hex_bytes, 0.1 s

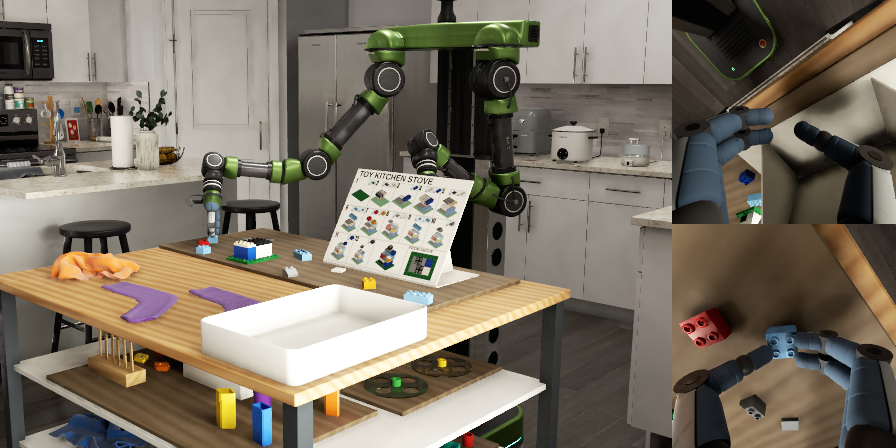R -404 507 2613, 0 100 0, -8 0 100, 20, tips 0 -19 129, 12 18 131, -12 18 131. L 268 416 2359, 0 100 0, 11 0 -99, 20, tips 0 19 129, 12 -18 131, -12 -18 131. Base. Camera 1410, 0 18 98, 100 0 0

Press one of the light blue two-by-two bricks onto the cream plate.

800800800800800800FFF800800800800800800800800800800800800800800800D75800800800800800800800800800800800800
